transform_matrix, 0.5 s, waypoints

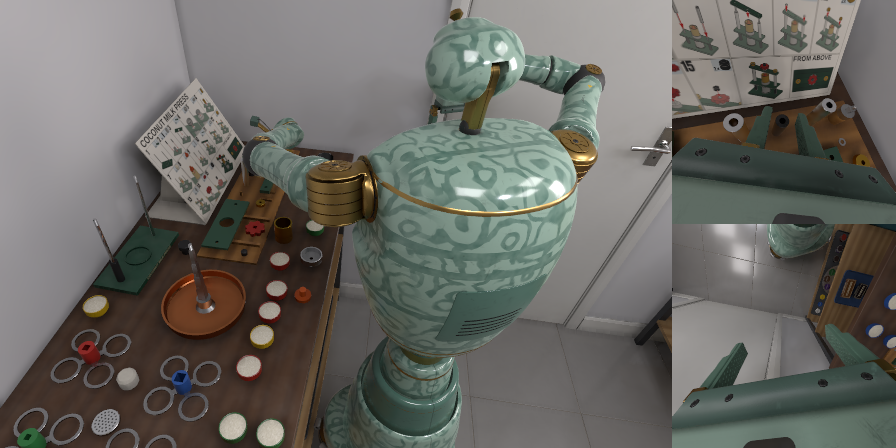R 404 -198 283, 0 0 -100, 0 100 0, 110. L 706 333 92, 57 51 -64, 67 -74 1, 34. Base. Camera -535 432 892, 71 -23 -67, -28 -96 4
right matrix: -1.000 0.000 -0.001 0.404 0.000 1.000 0.000 -0.198 0.001 0.000 -1.000 0.283; gripper: 0.110
left matrix: 0.468 0.675 0.571 0.706 0.436 -0.738 0.515 0.333 0.768 0.008 -0.640 0.092; gripper: 0.034
base: 0.000 0.000 0.000

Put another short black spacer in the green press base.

left matrix: 0.467 0.674 0.573 0.706 0.436 -0.739 0.513 0.334 0.769 0.011 -0.639 0.062
